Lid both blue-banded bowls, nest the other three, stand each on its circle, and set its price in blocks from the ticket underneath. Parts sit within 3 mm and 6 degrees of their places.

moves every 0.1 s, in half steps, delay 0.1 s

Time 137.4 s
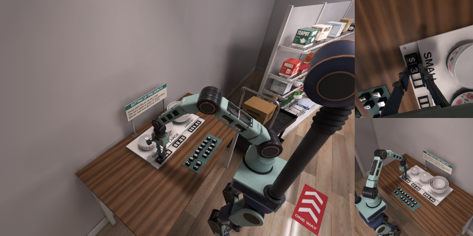C538 R476722433500600501419499559029e534596399

R500514500
R500506500499500498510
R500504500499500498509
R500504500500500500500
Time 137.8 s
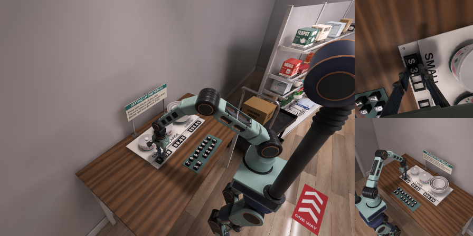C538 R476725433500600501419499559029e533597400

hold
hold
hold
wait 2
R503474501
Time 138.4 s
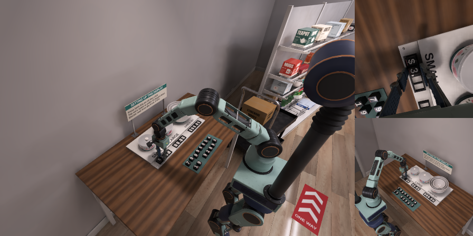C538 R476726433500600501419499559038e533598400

R511450498
R545456493
R581480487
R598496483e545448488
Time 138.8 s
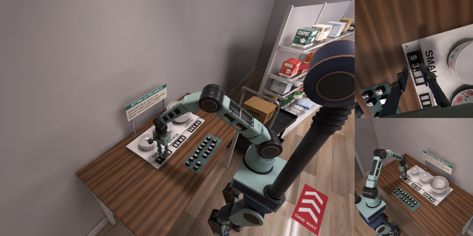C538 R480718432499600501419499559038e537591399

R598500483e543456489
R598502483
R601502484499498498503
R603504483
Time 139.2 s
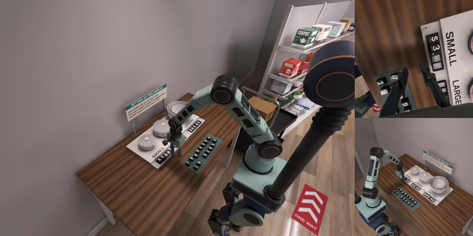C538 R502718429499600501419499559038e548580397

R599504485
R599504485
R596502484
R581502487
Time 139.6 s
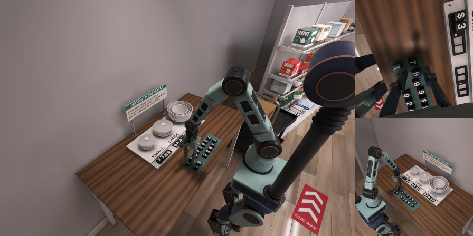C538 R524719425499600500419499558041e558572399

R560502490
R532502494
R511502498
hold
